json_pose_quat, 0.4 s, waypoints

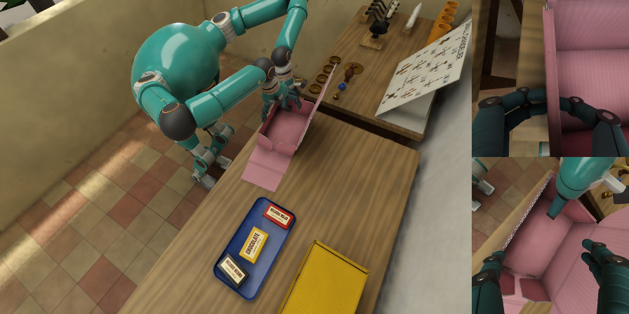R 506 0 123, 23 33 -91, 67 62 40, 120, tips 0 -80 143, 12 58 149, -12 58 149. L 503 120 25, 35 -5 -93, -2 -100 4, 6, tips 0 12 129, 12 -12 129, -12 -10 130. Base. Camera 715 -604 785, -32 43 -84, 85 52 -6
{"right": {"position": [0.506, 0.000, 0.123], "rotation": [0.041, 0.383, 0.900, 0.203], "gripper": 0.120, "thumb": [0.000, -0.080, 0.143], "index": [0.012, 0.058, 0.149], "middle": [-0.012, 0.058, 0.149]}, "left": {"position": [0.503, 0.120, 0.025], "rotation": [0.022, 0.983, -0.004, 0.180], "gripper": 0.006, "thumb": [0.000, 0.012, 0.129], "index": [0.012, -0.012, 0.129], "middle": [-0.012, -0.010, 0.130]}, "base": [0.000, 0.000, 0.000]}

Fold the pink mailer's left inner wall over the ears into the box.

{"right": {"position": [0.538, 0.044, 0.092], "rotation": [0.012, 0.151, 0.972, 0.180], "gripper": 0.110, "thumb": [0.000, -0.067, 0.145], "index": [0.012, 0.068, 0.146], "middle": [-0.012, 0.068, 0.146]}, "left": {"position": [0.503, 0.116, 0.024], "rotation": [0.025, 0.983, -0.007, 0.179], "gripper": 0.000, "thumb": [0.000, 0.009, 0.127], "index": [0.012, -0.006, 0.126], "middle": [-0.012, -0.006, 0.128]}}
